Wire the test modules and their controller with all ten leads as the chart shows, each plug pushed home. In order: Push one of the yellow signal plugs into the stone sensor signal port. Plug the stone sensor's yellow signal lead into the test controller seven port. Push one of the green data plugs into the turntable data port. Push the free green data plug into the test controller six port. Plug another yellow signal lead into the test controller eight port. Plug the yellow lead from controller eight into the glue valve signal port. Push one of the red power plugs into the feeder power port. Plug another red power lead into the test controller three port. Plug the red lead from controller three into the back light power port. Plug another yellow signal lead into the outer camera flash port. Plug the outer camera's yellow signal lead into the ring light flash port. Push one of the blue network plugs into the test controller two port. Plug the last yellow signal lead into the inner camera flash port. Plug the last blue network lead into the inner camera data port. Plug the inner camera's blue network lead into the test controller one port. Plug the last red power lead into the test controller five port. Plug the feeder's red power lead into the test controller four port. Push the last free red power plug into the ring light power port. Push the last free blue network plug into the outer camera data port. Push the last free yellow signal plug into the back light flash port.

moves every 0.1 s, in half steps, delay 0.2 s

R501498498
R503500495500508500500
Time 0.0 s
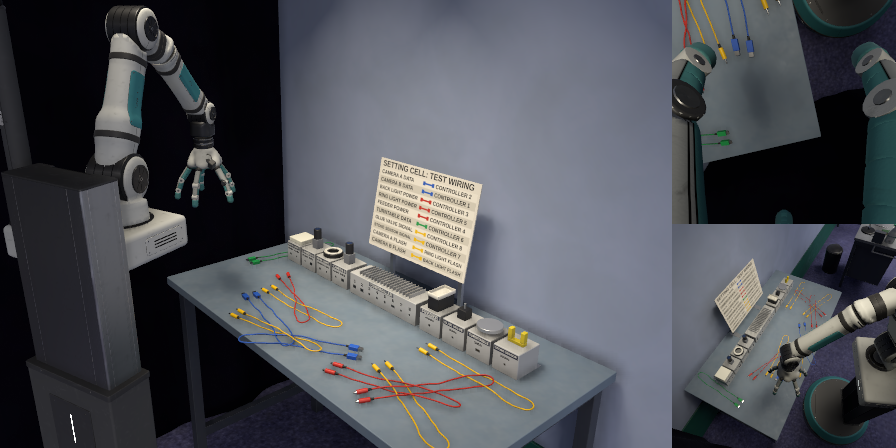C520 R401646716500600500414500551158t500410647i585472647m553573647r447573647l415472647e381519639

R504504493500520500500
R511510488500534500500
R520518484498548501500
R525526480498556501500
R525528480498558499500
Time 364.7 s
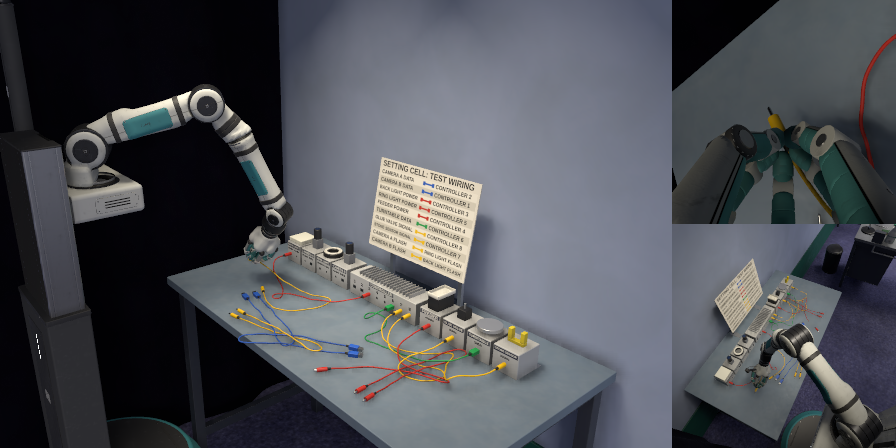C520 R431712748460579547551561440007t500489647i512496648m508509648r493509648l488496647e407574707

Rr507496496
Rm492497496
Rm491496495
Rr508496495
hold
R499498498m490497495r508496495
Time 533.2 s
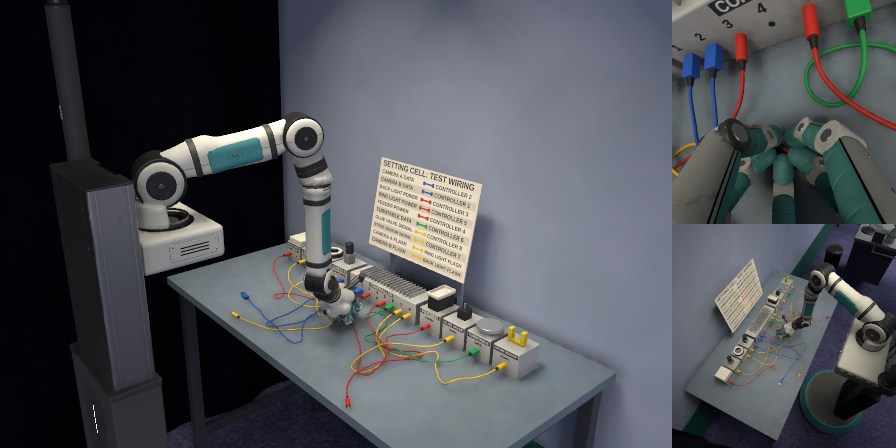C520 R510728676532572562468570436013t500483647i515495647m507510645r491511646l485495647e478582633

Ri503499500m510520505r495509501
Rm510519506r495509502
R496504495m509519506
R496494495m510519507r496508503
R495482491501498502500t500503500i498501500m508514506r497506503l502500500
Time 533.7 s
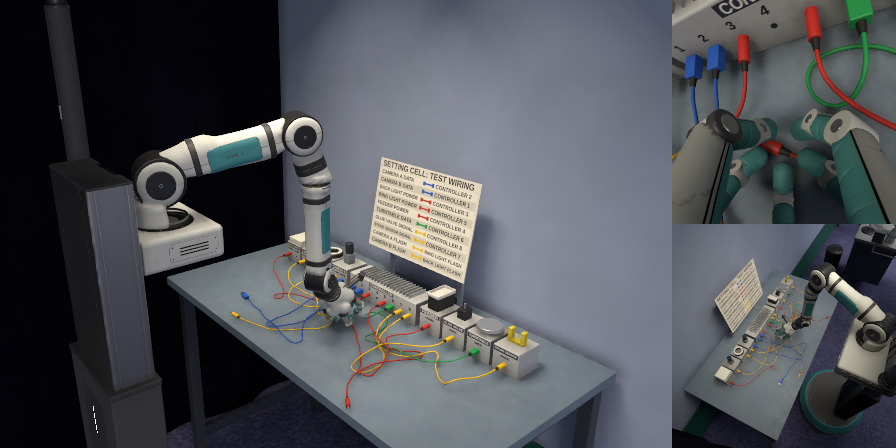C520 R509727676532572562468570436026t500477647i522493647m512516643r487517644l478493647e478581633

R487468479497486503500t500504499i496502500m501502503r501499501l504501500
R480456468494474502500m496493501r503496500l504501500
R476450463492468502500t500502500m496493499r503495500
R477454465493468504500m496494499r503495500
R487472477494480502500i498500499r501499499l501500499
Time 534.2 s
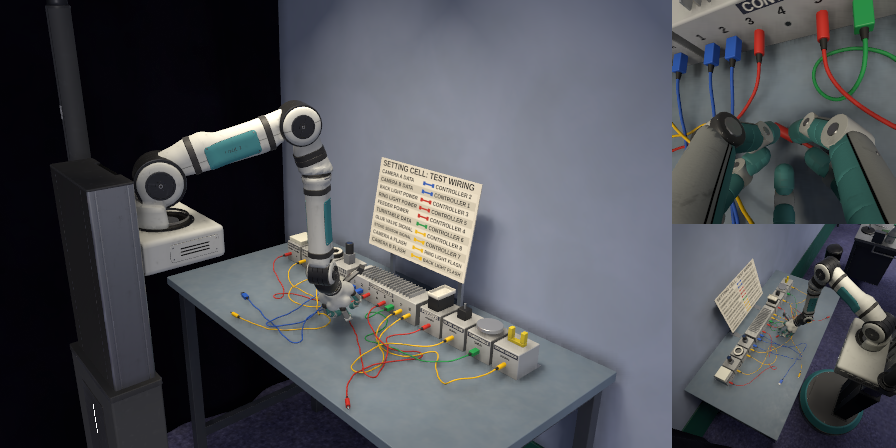C520 R506720672523574563475567430029t500481646i519494647m514520648r486520647l481494647e477574629

R495490491498492501500i499500500m498497500r502497500l501500500
R498498499r502498500
hold
hold
hold
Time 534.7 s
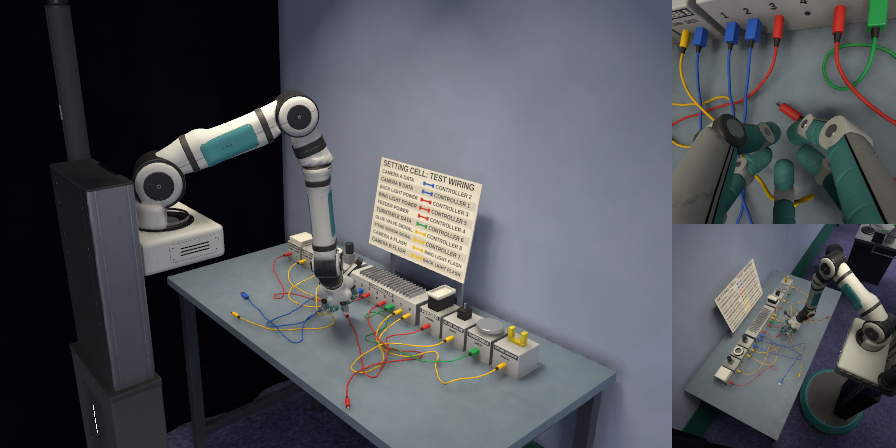C520 R504715668515576563483564425022t500482647i517494647m511516647r489516647l483494647e476567624

R507510508500484500500t500498500i502499500m501501500r499501500l498499500
R515524516502468499500
R520532519502462501500
R520532517502460501500l499500500
R518532518502460499500
R515530516502464499500
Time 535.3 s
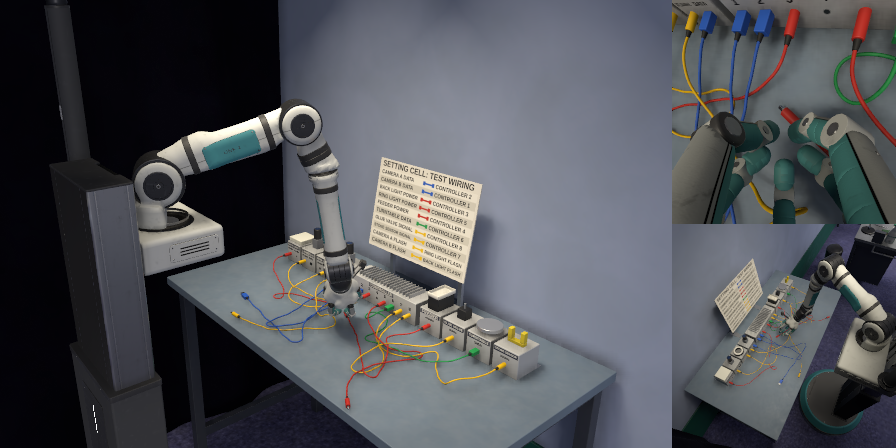C520 R506720671503576565497565424024t500480647i519494647m512516647r488516647l481494647e479574624

R510526512500478500500
R502522506
R497514503
R496508501
R496506501
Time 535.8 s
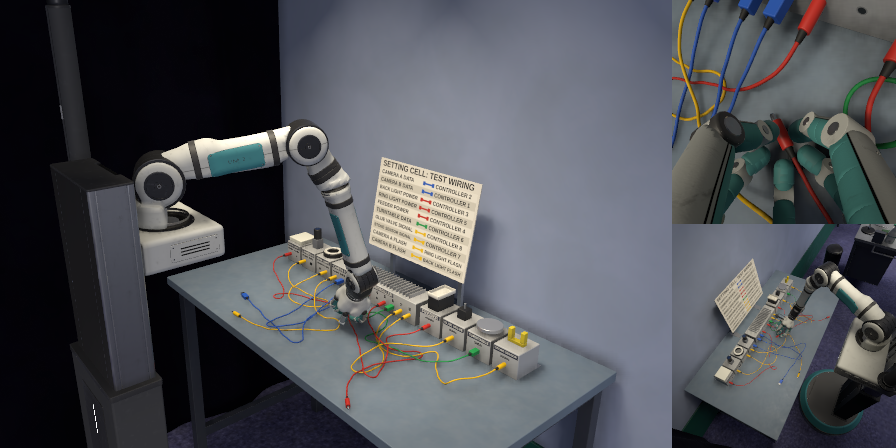C520 R510727675486575564515566426022t500480647i519494647m512515646r488515646l481494647e482585625

Rt500502500i498501500m499502502r500502502l502501500
Rt500506500i495502500m497500502r502500502l505502500
R496504501m497499502r503500502
Rt500506500i495502500m497499501r503499501l505502500
Rt500505500i494502500m497499501r503499501l506502500
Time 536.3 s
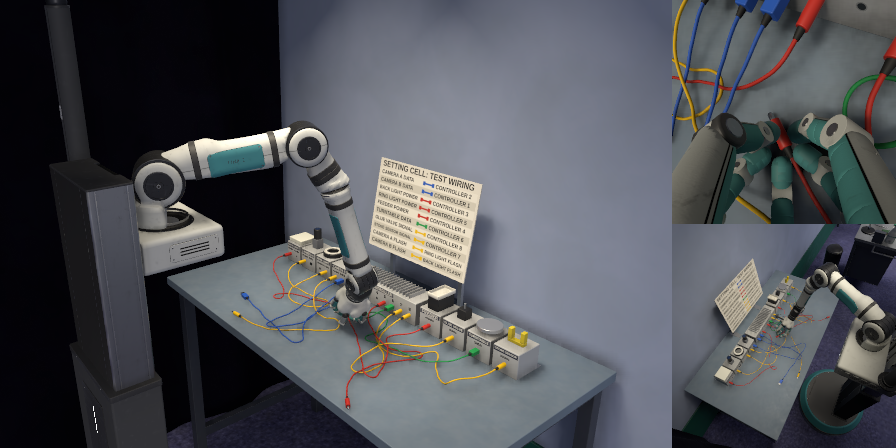C520 R510728675486576564515565426016t500482647i517494647m510511646r490511645l482494647e482586625

Rt500502499i497501499m498500500r502501500l503501499
Rt500505497i492503496m494495497r506496497l508503496
Rt500509495i487505492m491491493r509491493l513504492
Rt500510495i485505491m489489492r510489492l515505491
hold
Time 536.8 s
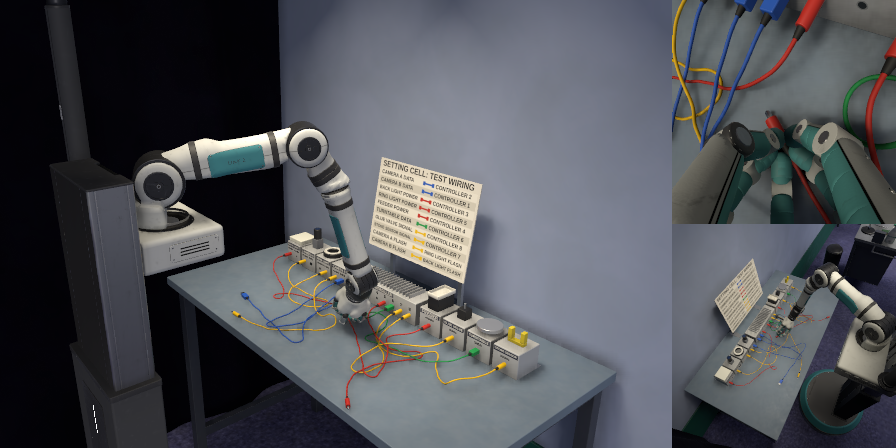C520 R510728675486576564515566426007t500489646i512495647m508508646r491508646l488496647e482586625

R498500499m490490492l513505492
hold
Rt500499501i499501500m499502500r502502501l500501500
Rt500499500i497502498m497499499r503500499l503502499
Rt500504497i491504495m493495495r506496496l508503495
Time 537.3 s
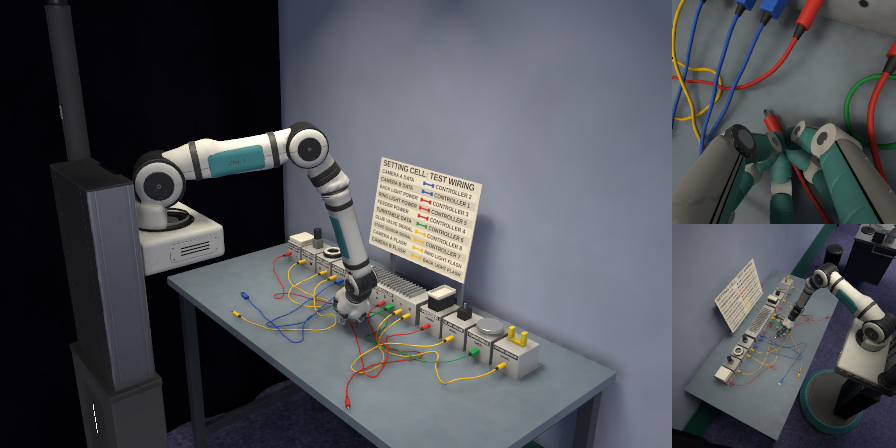C520 R509729675486575564515566426003t500491645i511496646m507506646r492507645l489496646e482586625

R498498499t500501500i498502499m498501500r503501500l502502499
R498492499t500500501m497502501r503501501
R498484501
R500474500r504500500
R499462498m496499498r505498499
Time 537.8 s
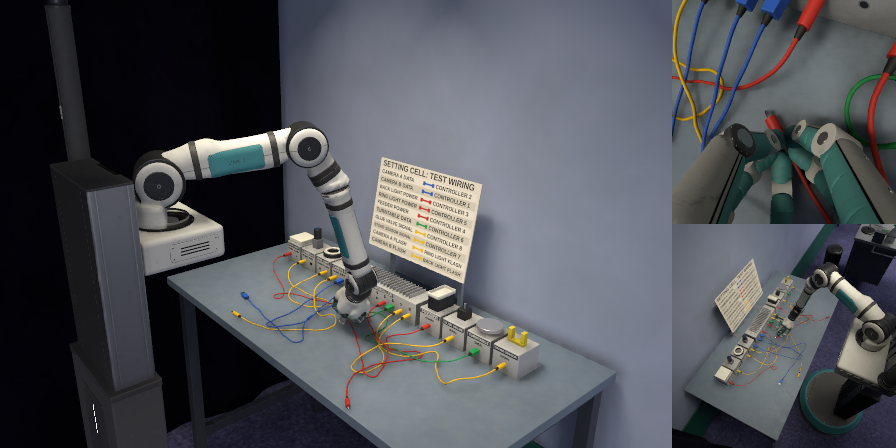C520 R509728675486575564515566426007t500489647i512496648m509509647r491509647l488496647e482586625

R499454498m495498498r505498498
R498468499m495498497r505497497
Rm494498497r506497497
Rm494498497r506497497
R500498500r506497496
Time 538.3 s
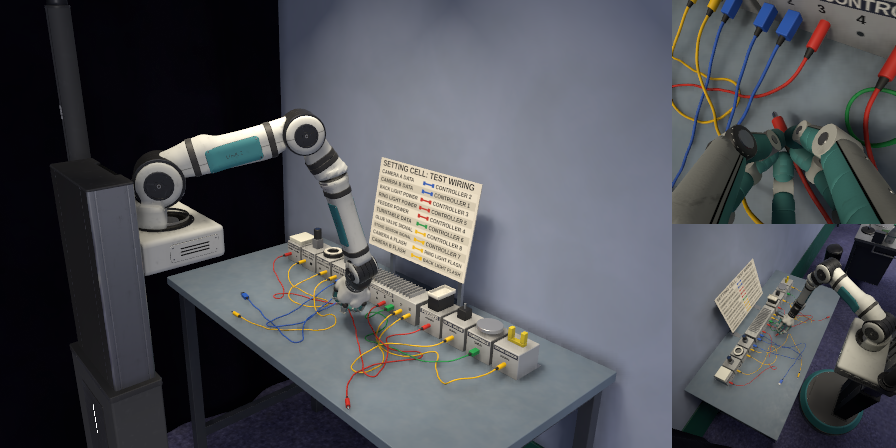C520 R509720675487576564515566426008t500490647i512496647m508510648r492510648l488496647e480578625

Rm493497497r506496496
Rr507496496
Rm493497496r507496496
R498498501m492497496
R498496507503510503500r508496496
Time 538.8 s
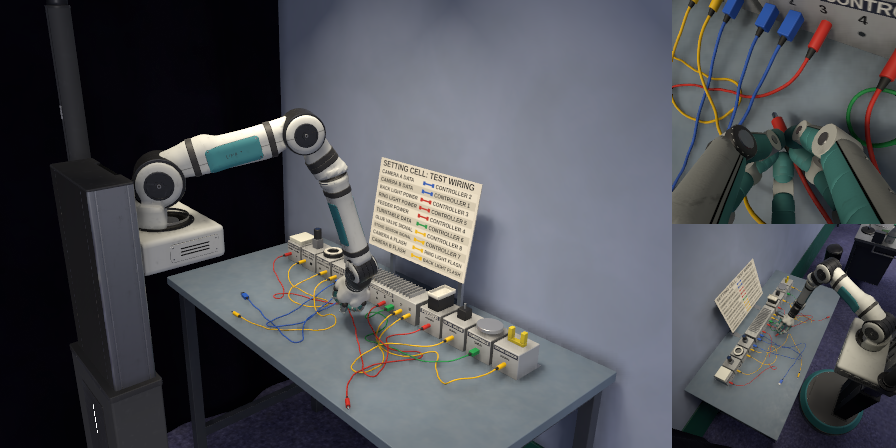C520 R509720675486575564515566426007t500490647i512496647m508509648r492510648l488496647e480578625

R496494516506524507500
R494492523510540512500m492497496r508495496
R495490526511550516500m491497496r508495495
R501494523513554517500
R505498517515554516500r509495495
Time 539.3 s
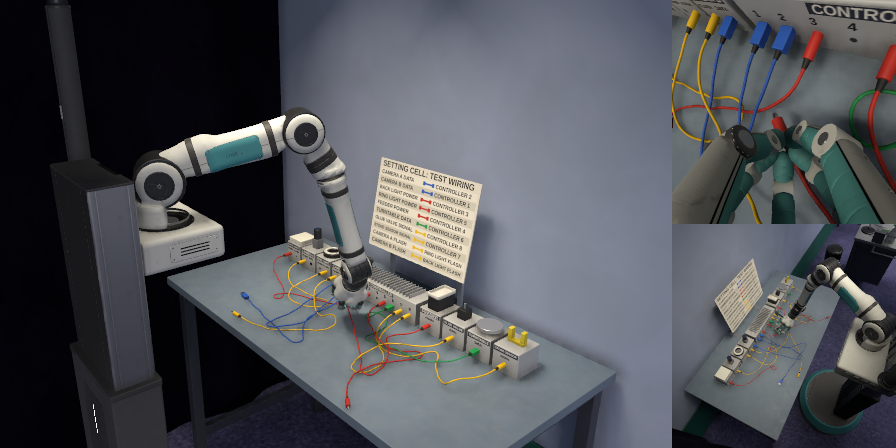C520 R509719679494572569500569428006t500489647i512496647m508509647r493509647l488496647e480577626

R509502510517554516500m491497496
R514504506517556516500m490497496r509495495
R516508504519556515500
R518508503522554512500m490496495
R521512502523554508500r510495494
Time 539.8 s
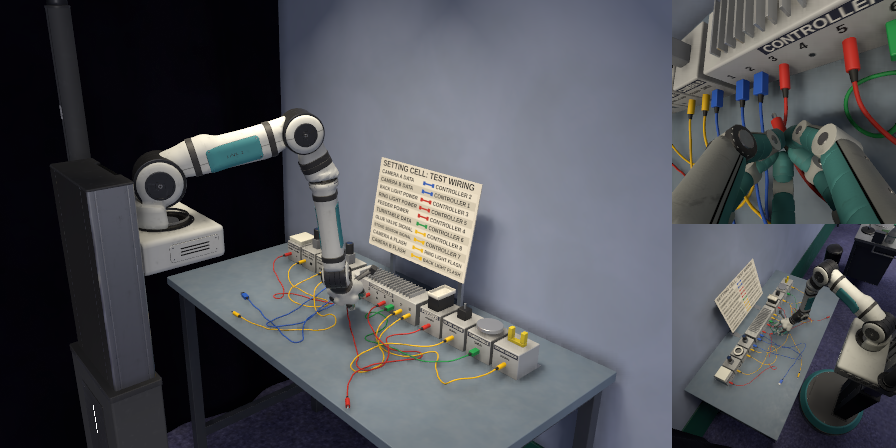C520 R512718683520563575456574449006t500489647i512496647m507509647r493509647l488496647e479579629

R527514500523554506500m490497495
R524512497518544503500
R518508497513530500500m489497495r511495494
hold
R501500498502506499500
